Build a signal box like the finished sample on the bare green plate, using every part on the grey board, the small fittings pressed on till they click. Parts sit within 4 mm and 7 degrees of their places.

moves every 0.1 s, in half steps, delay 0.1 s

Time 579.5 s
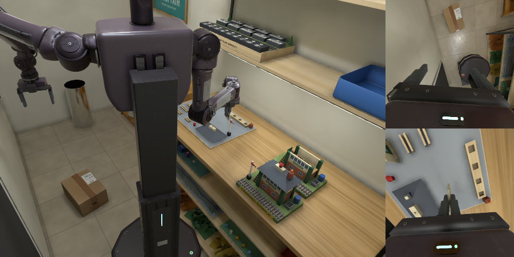C537 R564713572506599509596492528004e513659492 L321678528500600500595500530110e335561470

R573480422502524496500
R574480424500524497500
R575480425500524497500
R577480427499524499500
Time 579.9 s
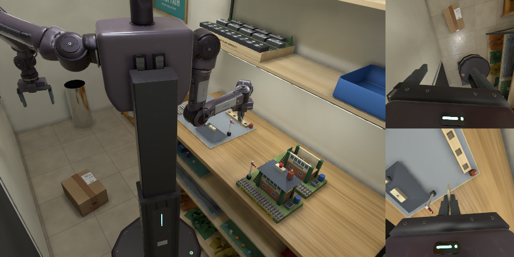C537 R580709555509599509599490510004e510659492 L321678528500600500595500530110e335561470

R575478425499526499500
R575480425499526499500
R578480426499526499500
R578480426500526500500
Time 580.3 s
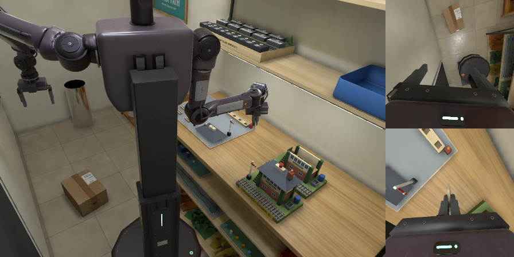C537 R596704538512599506599489490004e513659497 L321678528500600500595500530110e335561470

R575480425500526500500
R574480424499526499500
R574478424499526499500
R574478424499526501500
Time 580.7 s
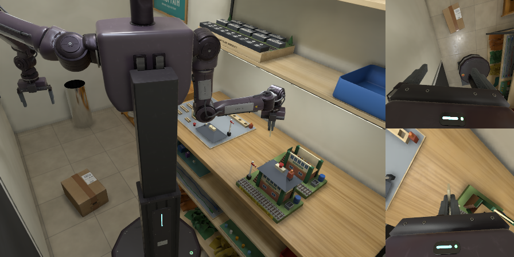C537 R613700522513599504595489471004e523658499 L322678528500600500595500530110e335561471

R573480422500528503500
R570482422500528503500
R567484419500528503500
R564490416500530506500
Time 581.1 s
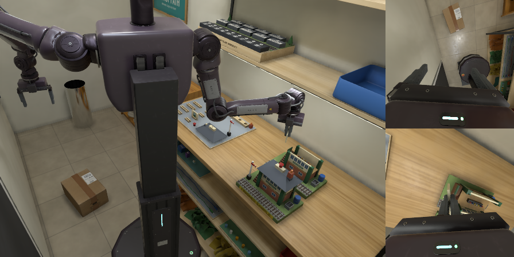C537 R629696505511599501587491451004e538654497 L322678528500600500595500530110e335561471

R563496415500530506500
R559498411500530506500
R553500410501530507500
R545502418501528507500
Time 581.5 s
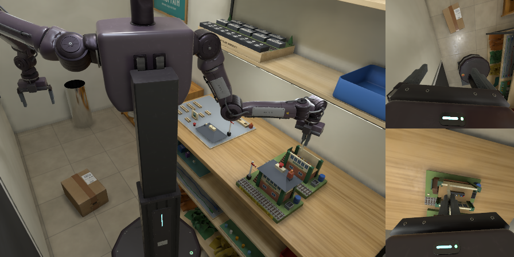C537 R642695486506600500574496433004e553647490 L322678528500600500595500530110e335561471

R534506428500524506500
R522508444500518506500
R514508462500514503500
R508506476499508501500
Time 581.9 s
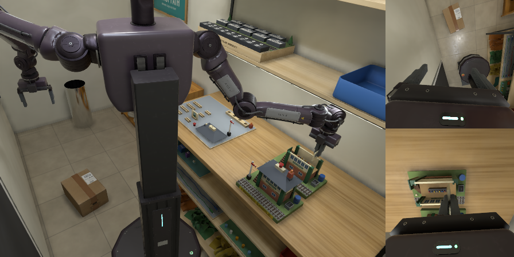C537 R649697473500600500562500421004e561641484 L322678528500600500595500530110e335561471

R503504486499504501500
hold
hold
R500500497
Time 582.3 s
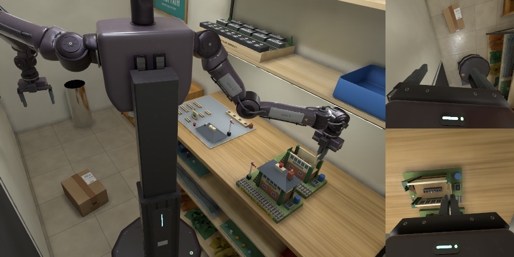C537 R650698470500600500559500419004e562640483 L322678528500600500595500530110e335561471

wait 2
R499502496501500499500
R497506497
R497506497
R499504496500502497500
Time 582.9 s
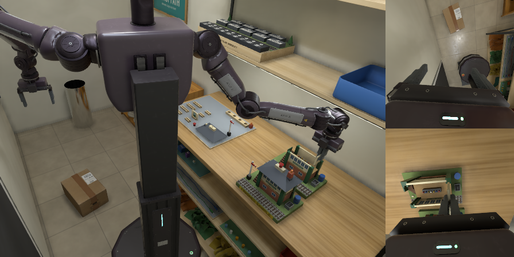C537 R650698470500600500559500420004e561640483 L322678528500600500595500530110e335561471

hold
R499502499
hold
hold
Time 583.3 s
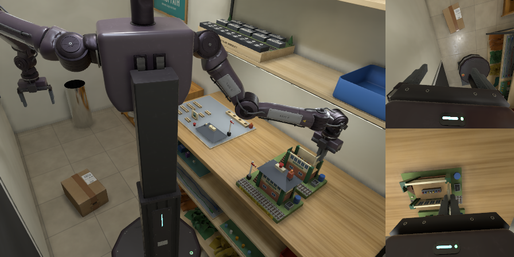C537 R650699470501600500559499419004e561641483 L322678528500600500595500530110e335561471

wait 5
R501500499500498500500
R501504499
R501504499
R500504500
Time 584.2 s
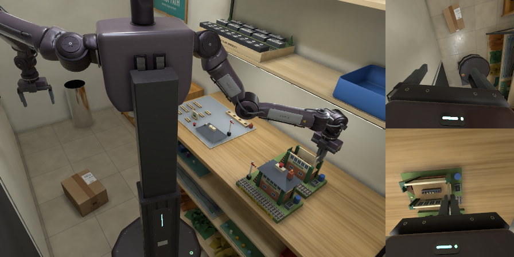C537 R650700470501600500559499420004e561641483 L322678528500600500595500530110e335561471

R499504499
R499506499
R500506497
R500508497
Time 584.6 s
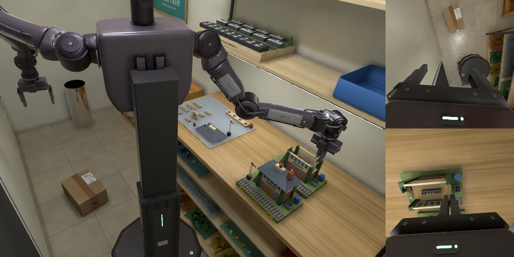C537 R650701470501600500559499419004e561641483 L322678528500600500595500530110e335561471

hold
hold
hold
R499514499
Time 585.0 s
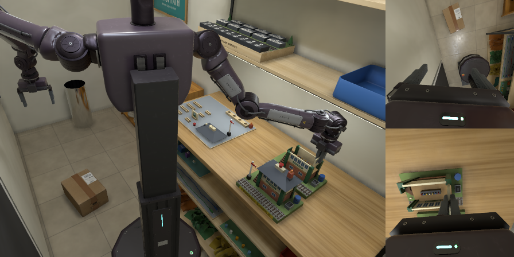C537 R650702470502600500559499419004e561641483 L322678528500600500595500530110e335561471

R499528499
R500538497
R502540496
R500532497
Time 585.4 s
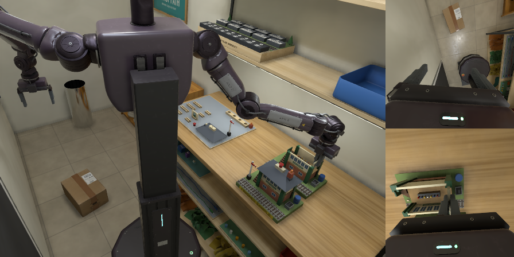C537 R650710470501600500559499420004e562640482 L322678528500600500595500530110e335561471

R499518499
R499508499
hold
hold
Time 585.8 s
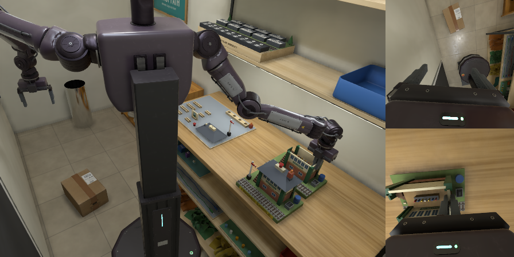C537 R650712470502600500559499419004e562639482 L322678528500600500595500530110e335561471

R500500497
R500500497500500500516
hold
hold
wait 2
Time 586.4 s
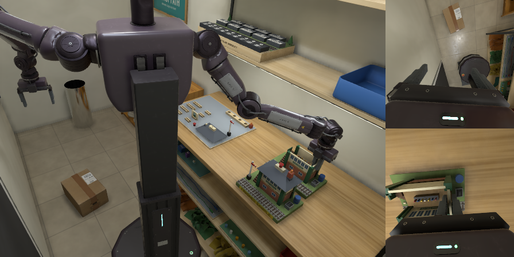C537 R650712470501600500559499419020e562639482 L322678528500600500595500530110e335561471

hold
R500496500
R500482500
R499468499
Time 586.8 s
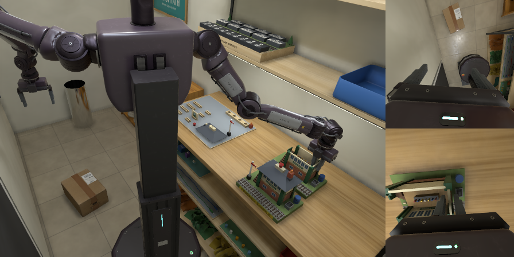C537 R650711470502600500559499420020e562640482 L322678528500600500595500530110e335561471

R496462501500498500500
R491464511500496500500
R476478530501490501500
R461492549501484501500
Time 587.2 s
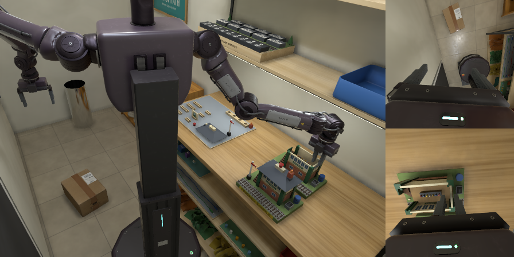C537 R648704473502600500561499421020e558643484 L322678528500600500595500530110e335561471

R449496566500480500500
R440496577500474500500
R436498578501472501500
R434500576500472503500
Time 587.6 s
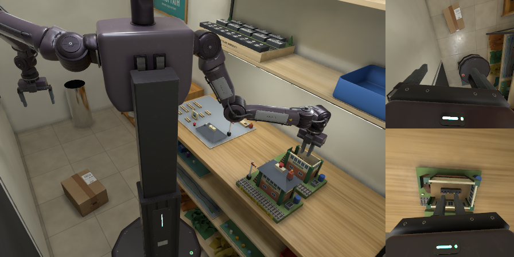C537 R634703490502600500576499435020e545652492 L322678528500600500595500530110e335561471

R437510574500470503500
R440522571501470501500
R439530572501468501500
R437532574501468501500
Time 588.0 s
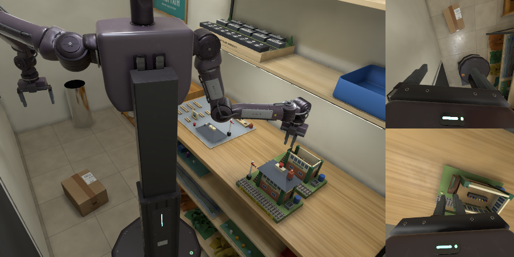C537 R622706505501600500587499451020e533656497 L322678528500600500595500530110e335561471

R437532574500468500500
R439530572500468500500
R446526563501474501500
R460522551501480501500
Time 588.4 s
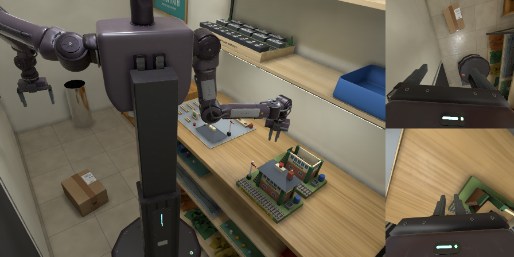C537 R608713521501600500596499474020e523658497 L322678528500600500595500530110e335561471

R472514534501484501500
R481510520501490501500
R491504511
hold
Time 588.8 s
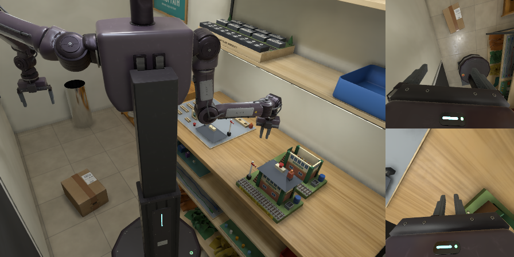C537 R602716529500600500599500484020e520658496 L322678528500600500595500530110e335561471

R501500499
hold
hold
hold
B503501500
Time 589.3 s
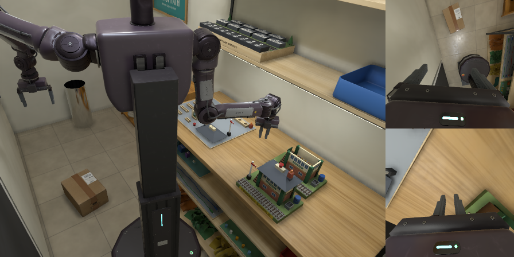C537 R602716529500600500599500483020e521658497 L322678528500600500595500530110e335561471

B512504500
B524508500
B534511500
B541512500
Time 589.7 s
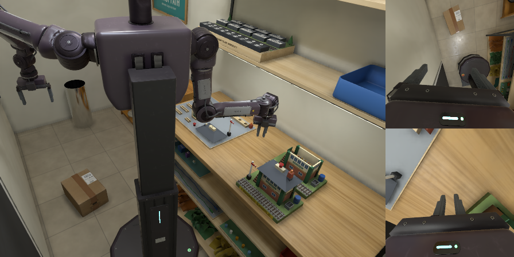C537 R597716536500600501599500483020e515658504 L317678535500600500595500530110e329561479

B543513500
B539513500
B531510500
B520506500
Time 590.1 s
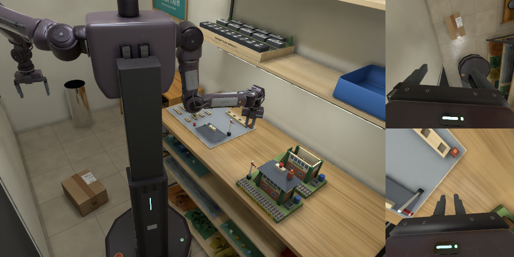C537 R586716552500600500599500483020e505658519 L305679552500600499595500530110e319561493

B508502500
hold
hold
hold
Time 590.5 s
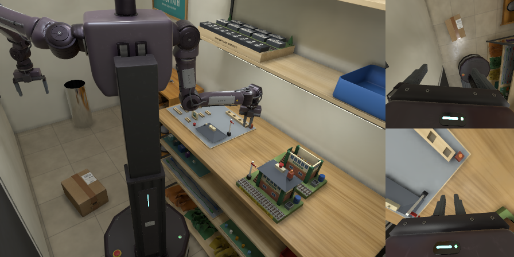C537 R586716552500600501599500483020e504658521 L305678551500600500595500530110e318561494

hold
hold
hold
hold
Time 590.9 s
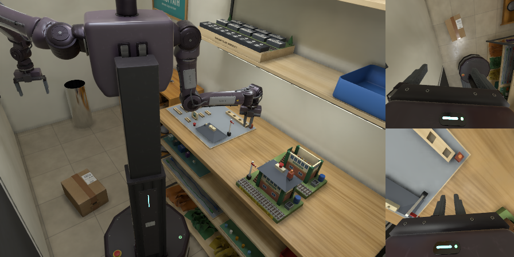C537 R585716553500600500599500483020e504658521 L304679553500600500595500530110e318561495

hold
hold
R487498507500496500500
R471498519500492500500
